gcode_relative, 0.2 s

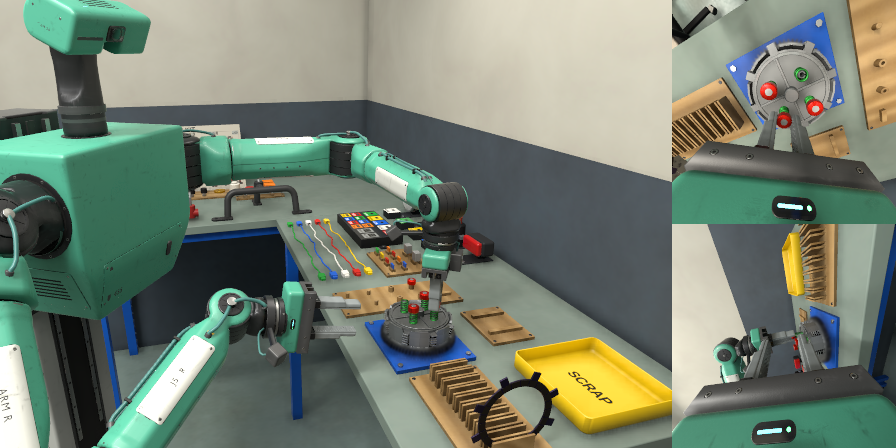R 535 4 147, 85 50 -16, -14 -8 -99, 40. L 667 185 105, -1 0 -100, 6 100 0, 21. Base. Camera 714 -749 585, -25 91 -33, 97 26 0

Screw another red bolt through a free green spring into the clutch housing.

T2 G91 G1 X0.1 Y-0.3 Z-0.1 A-0.2 B-0.1 C-14.6 S14.7
